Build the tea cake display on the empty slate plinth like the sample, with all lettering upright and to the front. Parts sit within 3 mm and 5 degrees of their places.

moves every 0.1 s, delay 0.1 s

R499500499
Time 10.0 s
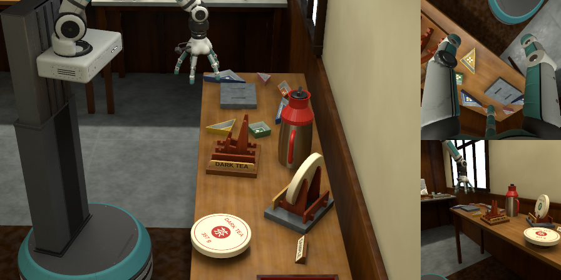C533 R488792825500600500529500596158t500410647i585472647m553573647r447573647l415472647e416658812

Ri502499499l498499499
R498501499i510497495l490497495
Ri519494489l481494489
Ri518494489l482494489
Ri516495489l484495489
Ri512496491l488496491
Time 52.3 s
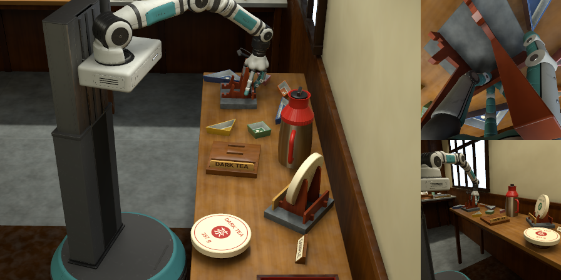C533 R546836883487599501599513497004t500490647i589471645m506507646r494508646l402468642e483719834

R499505499
R498503499
hold
hold
Rt500518489m490481486r507486491l499500499
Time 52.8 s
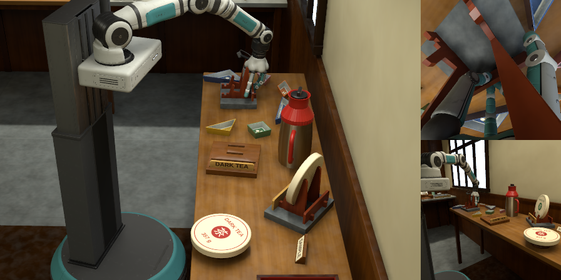C533 R546838882487599501599513497004t500490647i589471645m506507646r494508646l402468642e483720834

Rt500506497m497493496r502495497l499500500
Rt500499500m500501500r500501500
R499502499
Rt500500499m501500499r500501499
Rt500500499m501500499r500500499l501500501
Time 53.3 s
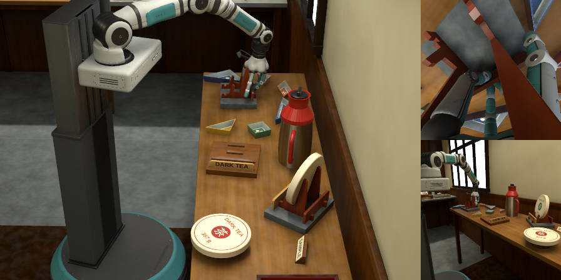C533 R546838882487599501599513497008t500488647i589471645m507509647r493509647l402468641e483721834

Rt500498499i502500499m502502499r498502499l500500501
Rt500495499i509497495m503504500r497504500l495498496
Rt500495499i513496492m503505500r497505500l492497494
Rt500497500i515495491m502503501r498503501l488496490
Ri514496490
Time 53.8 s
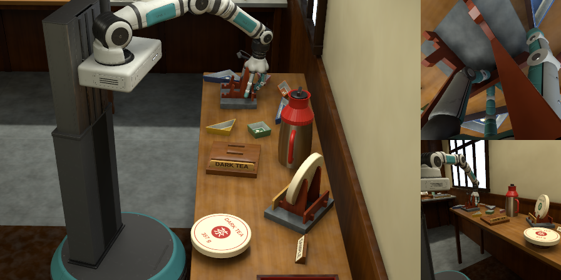C533 R546838882487599501599513497016t500483646i596468642m510512646r491513646l401468640e483721834

Ri511497492l494498495
Rt500501500m499500500
Rl496499496
Ri503499497
R498499500l496499496
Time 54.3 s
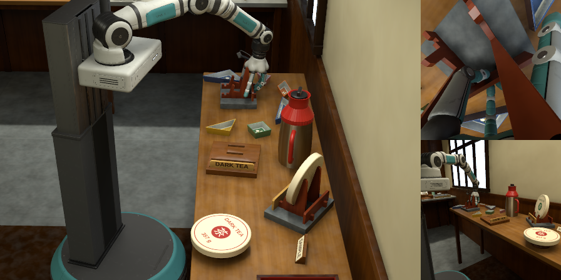C533 R546838882487599501599513497019t500483646i611464631m510514647r490514647l394465635e483721834

R499495500l496499497
R499490499
R500481499
R502472499l496499497
R503460499l496499496
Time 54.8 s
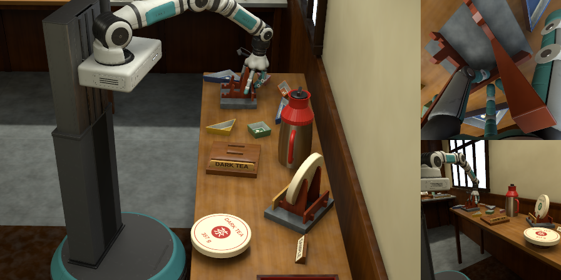C533 R547831883487599501599513497019t500483646i613464629m510514647r490514647l391465633e482715833

R502452498l496498496
R501449493500499501500l497499497
R500450486500497501500t500498500m501501500r499501500
R497457474500494502500t500494500m504504500r497504500
R495465463500491503500t500491500m505507500r495507500
